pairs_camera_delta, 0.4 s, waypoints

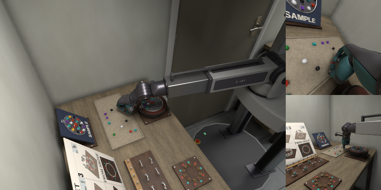R -96 94 1055, 0 72 69, -83 -38 40, 0, tips 18 37 104, 20 58 103, 6 33 75, -8 29 69, -17 31 61. Base. Camera 828, 0 -72 -69

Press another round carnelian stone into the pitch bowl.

position x=+66 y=-41 z=-32 rotation rx=-0.9 ry=+0.9 rz=-0.9 thumb thumb_x=+0 thumb_y=+3 thumb_z=-1 index index_x=+0 index_y=-2 index_z=-1 middle middle_x=+0 middle_y=+0 middle_z=+0 ring ring_x=+0 ring_y=+0 ring_z=-1 little little_x=+1 little_y=+0 little_z=+1 | base forward=+0 left=+0 turn_left=+0.0
